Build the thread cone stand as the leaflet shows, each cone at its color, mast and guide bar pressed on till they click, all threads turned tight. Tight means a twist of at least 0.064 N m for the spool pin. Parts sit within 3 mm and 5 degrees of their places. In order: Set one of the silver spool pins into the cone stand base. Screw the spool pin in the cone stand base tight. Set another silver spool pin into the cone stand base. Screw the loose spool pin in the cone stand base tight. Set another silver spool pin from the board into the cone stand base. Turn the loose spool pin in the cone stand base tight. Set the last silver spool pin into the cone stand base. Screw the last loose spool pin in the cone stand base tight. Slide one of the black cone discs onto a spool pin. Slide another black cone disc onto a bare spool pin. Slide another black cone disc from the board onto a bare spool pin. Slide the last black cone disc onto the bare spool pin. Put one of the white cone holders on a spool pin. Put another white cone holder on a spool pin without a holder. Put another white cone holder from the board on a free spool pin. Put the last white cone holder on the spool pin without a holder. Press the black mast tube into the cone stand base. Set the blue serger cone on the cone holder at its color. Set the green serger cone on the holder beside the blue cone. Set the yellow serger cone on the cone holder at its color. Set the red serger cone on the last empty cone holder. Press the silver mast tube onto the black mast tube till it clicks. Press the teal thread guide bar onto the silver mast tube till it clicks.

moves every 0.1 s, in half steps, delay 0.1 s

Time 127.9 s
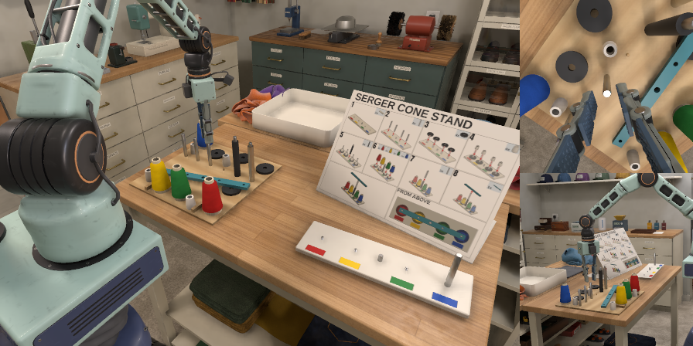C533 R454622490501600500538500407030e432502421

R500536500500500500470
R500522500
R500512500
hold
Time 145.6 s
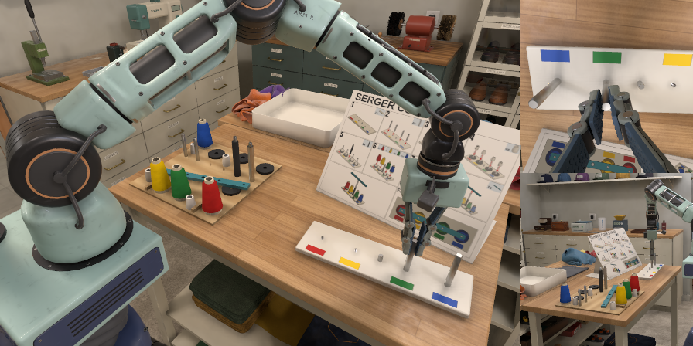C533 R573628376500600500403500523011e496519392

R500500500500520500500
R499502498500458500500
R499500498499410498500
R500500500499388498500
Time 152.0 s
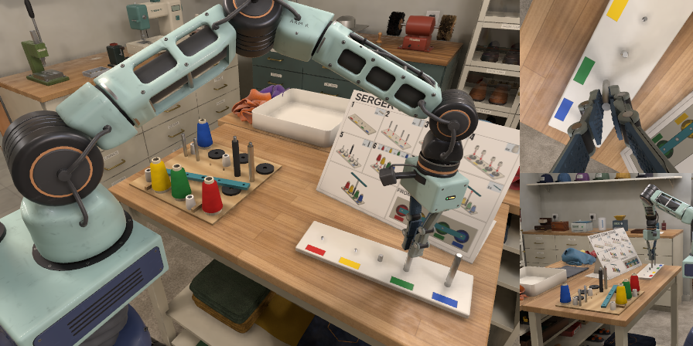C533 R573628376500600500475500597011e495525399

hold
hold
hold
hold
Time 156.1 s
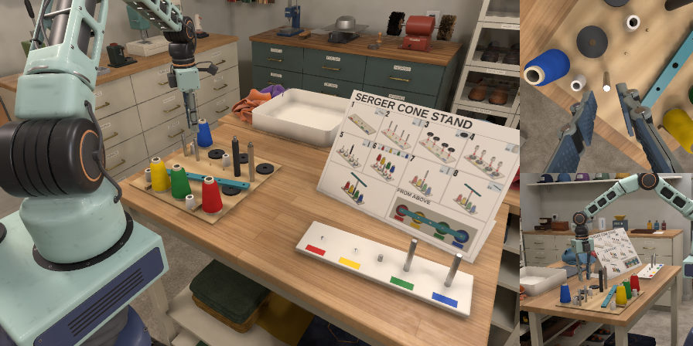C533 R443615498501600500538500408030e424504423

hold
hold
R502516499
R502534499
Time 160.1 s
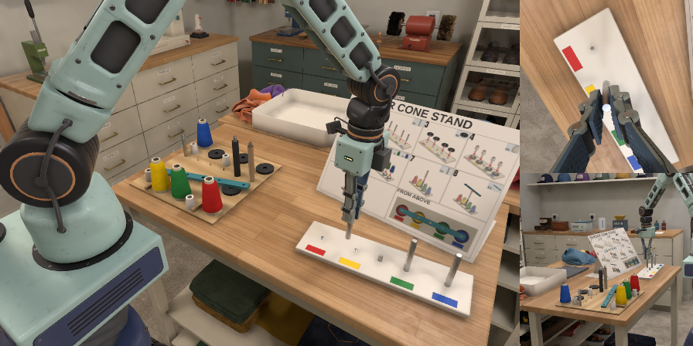C533 R545620392499600500568501573011e483492368

R510520497500466497500
hold
hold
R500498500
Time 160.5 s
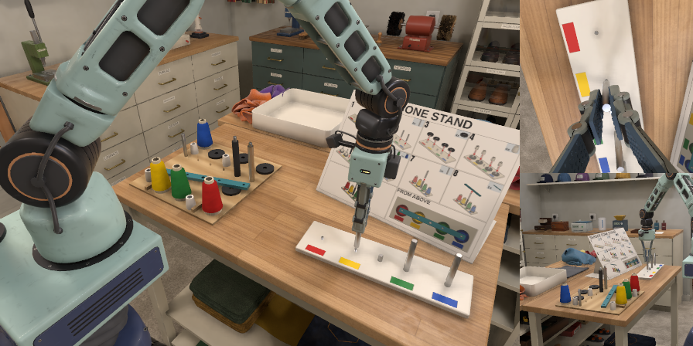C533 R549624390500600500544500590011e488496365

hold
R500504500
R499508498
R500510500
R500510500
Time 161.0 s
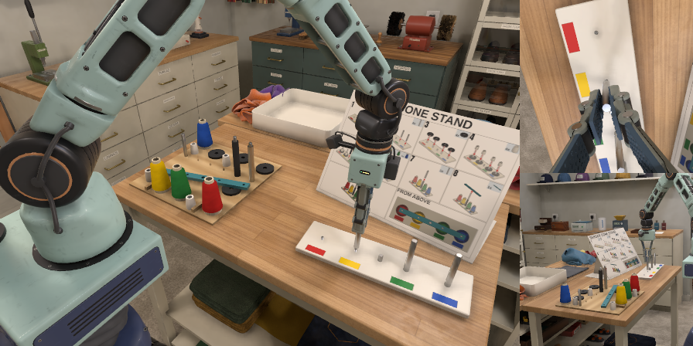C533 R549625390500600499545500590011e488496365

R500512500
R500510500
R500506500
hold
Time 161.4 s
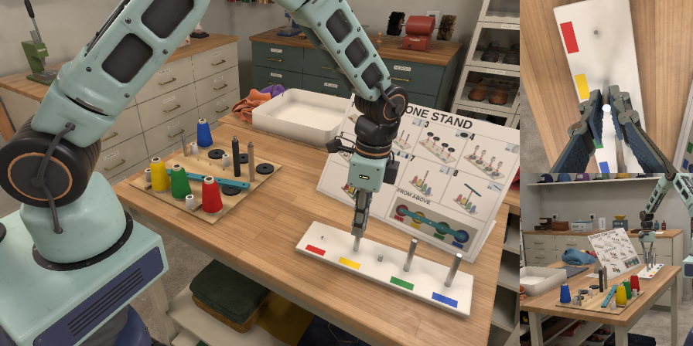C533 R550627390500600499545500590011e490497365

hold
R500500500500548500500
R500500500500596500500
R500500500500614500500
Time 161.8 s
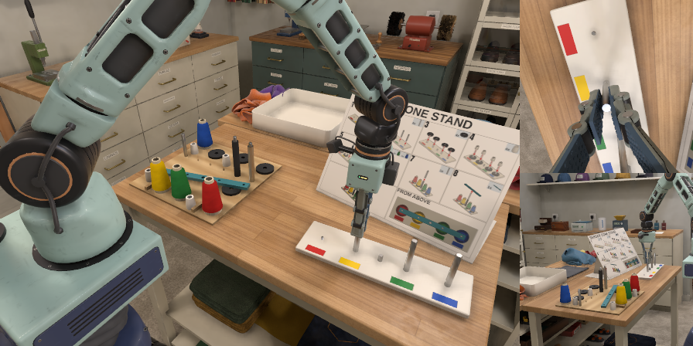C533 R549628390500600500556500583011e489497367

R502500499500614500500
R502500499499616498500
R502500499499616498500
R502500499500614500500e486506544
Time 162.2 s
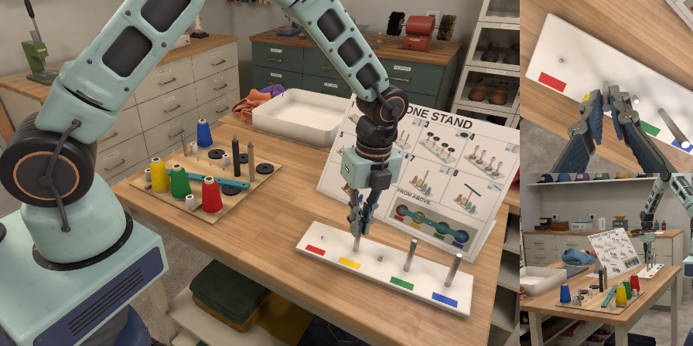C533 R550628390500600500597500522011e487497374

R502500499500616500500
R502500499497614500500
R502500499497614500500
R502500499500616500500
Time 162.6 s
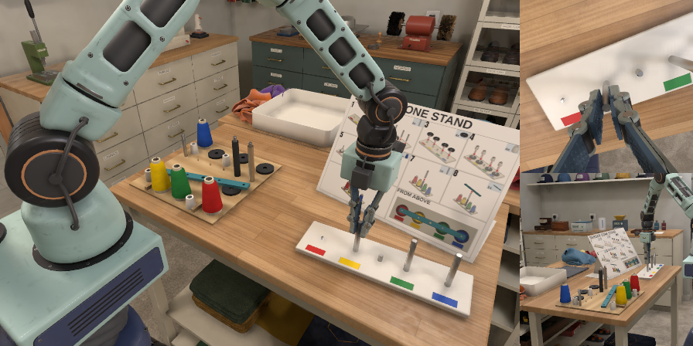C533 R550628390500600500580500441011e484499383

R500500497500616500500
R500500497499614498500
R500500497499614498500
R500500497500616500500
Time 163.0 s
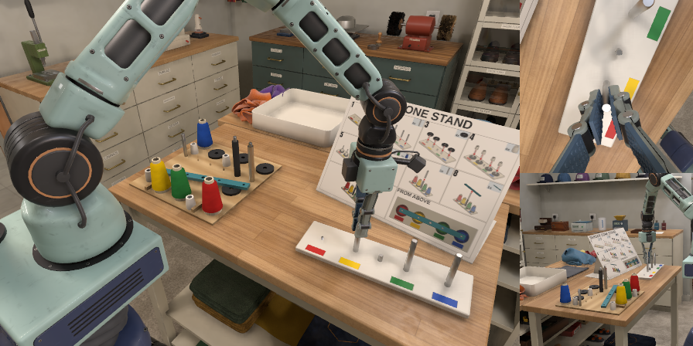C533 R550628389500600500497500400011e482501390

R500500497500616500500
R499500498497614500500e486522544
R499500498497616500500
R499500498500614500500
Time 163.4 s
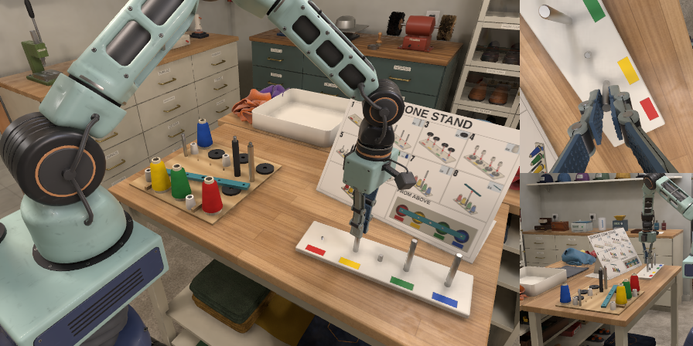C533 R550628389500600500422500438011e480504398

R499500498500616500500
R499500498500616500500e488530540
R499502498500608500510
R500500500497570500500
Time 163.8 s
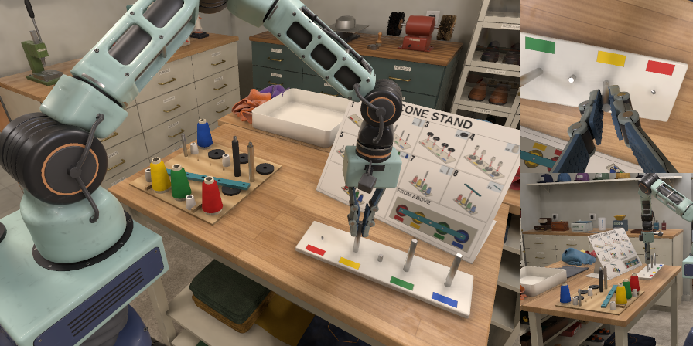C533 R549628389500600500400500508011e478510406

R500500500497520500500
R500502500500458500500
R500502500500410500500
R502500499500388500500
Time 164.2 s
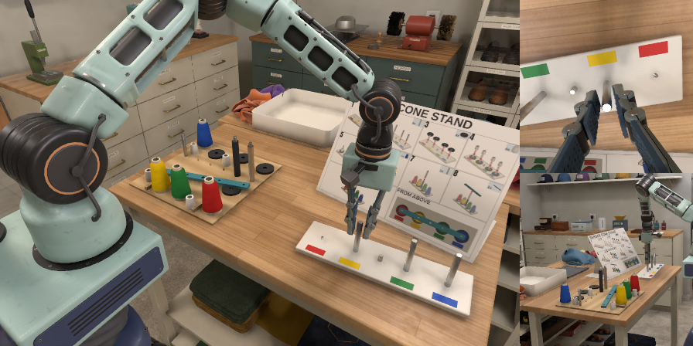C533 R549628389500600500410501543021e477511408

R500500500500386500500
R500500500500384500500
R501498502500386500500
R501498502500384500500e509484470
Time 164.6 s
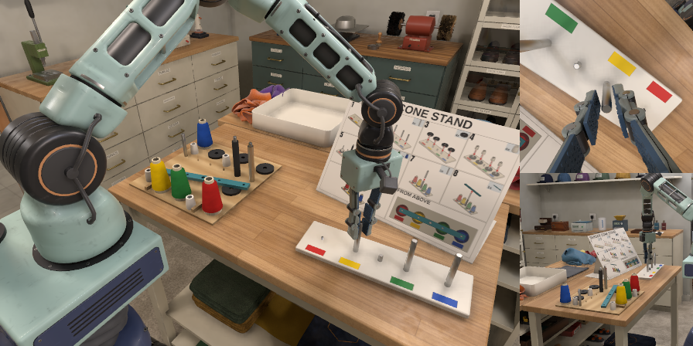C533 R550628389500600500411500454021e479505400

R500500500500386500500
R498500501500384500500
R500500500500384500500
R500500500500386500500
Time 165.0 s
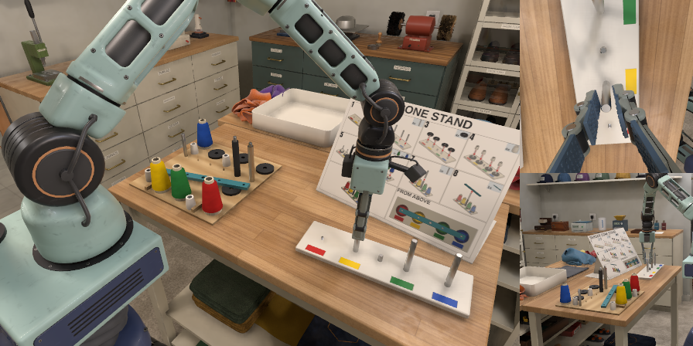C533 R550628389500600500477500403021e481502393

R500500500500386500500
R500500500500384500500
R500500500500386500500
R500500500500384500500
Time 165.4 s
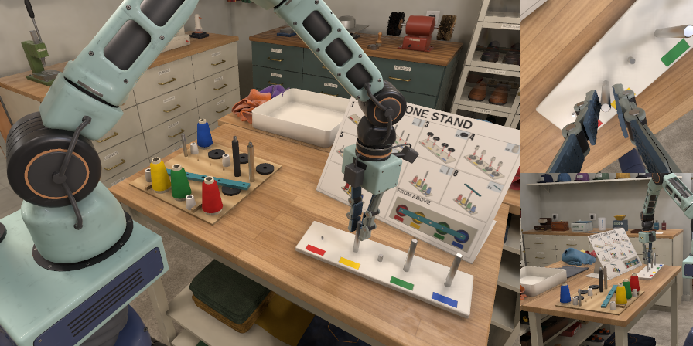C533 R550628389500600500559500419021e484499384

R500500500500386500500
R500498500500386500500
R500498500500384500500
R500500500500386500500e509498470
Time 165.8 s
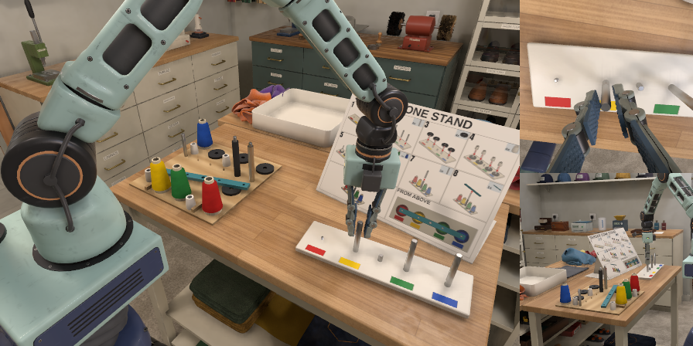C533 R550628389500600500598500481021e487497376

R500502500500386500500
R498502501500386500500
R500500500500392500486
R500500500500432500500
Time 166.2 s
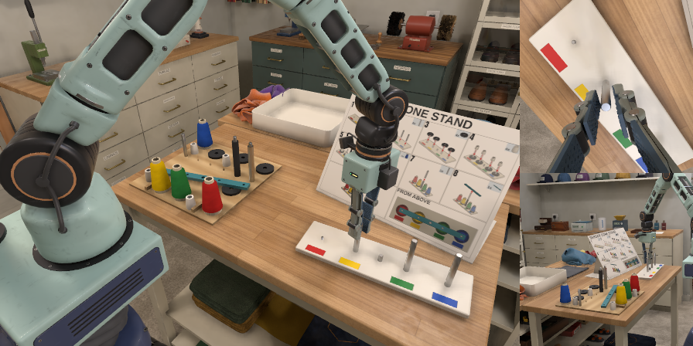C533 R550628390501600500571500570021e489497368

R500500500500480500500
R500500500500544500500
R500500500500594500500
R500500500500614500500
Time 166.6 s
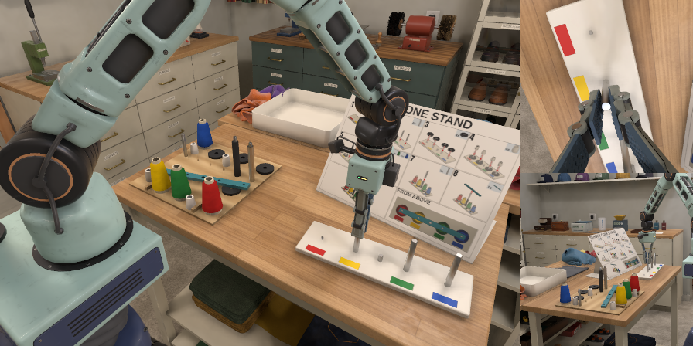C533 R550628389501600500552500585011e489497367

R500500500500616500500
R500500500500614500500
R500500500500614500500
R500500500500616500500e486504547
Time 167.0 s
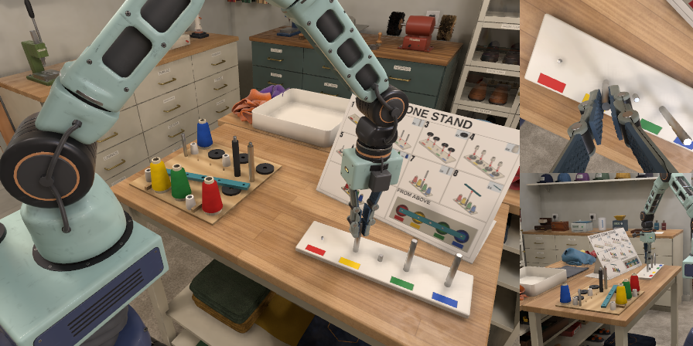C533 R550628389500600500600500509011e487497374

R501500502500616500500
R501500502498614501500
R501500502498614501500
R503500500499616498500
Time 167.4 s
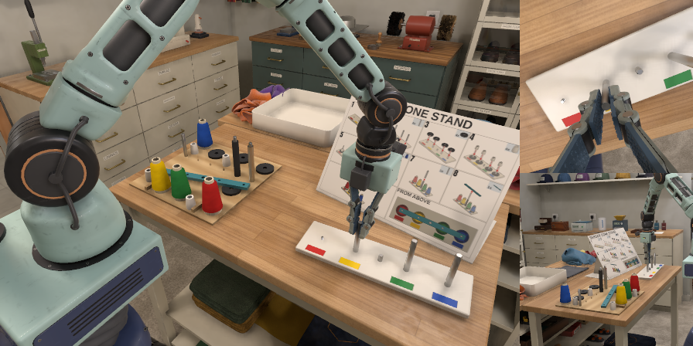C533 R549628389500600500571500430011e485499383

R502500499499616498500
R502500499500616500500
R502500499500616500500
R502500499499614498500
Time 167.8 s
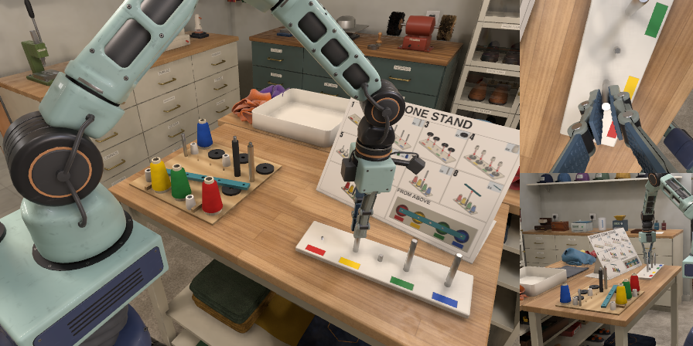C533 R549628389500600500503500400011e482501391

R502500499499614498500
R502502499500614500500e486524544
R502502499498616501500
R500502497497616500500
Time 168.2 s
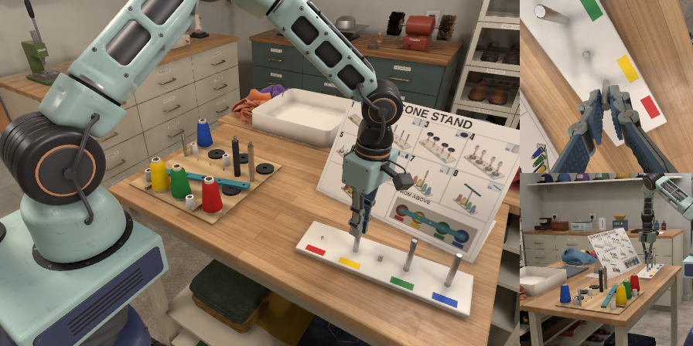C533 R549628390500600501420500440011e480505399

R500502497497616500500
R500502497500616500500
R500502497500608500500
R500500497498568501500
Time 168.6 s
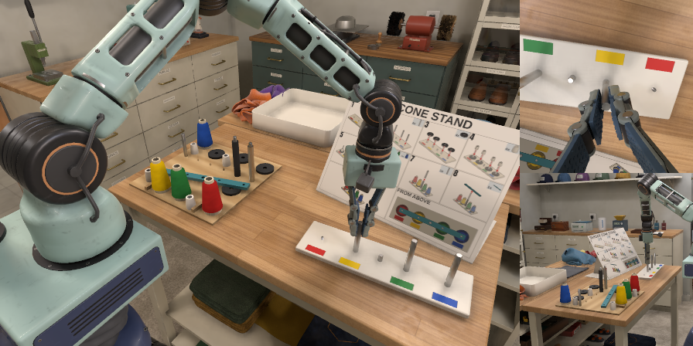C533 R550628390500600500403500522011e478510407

hold
R499500498499504498500
R499500498499500498500
hold
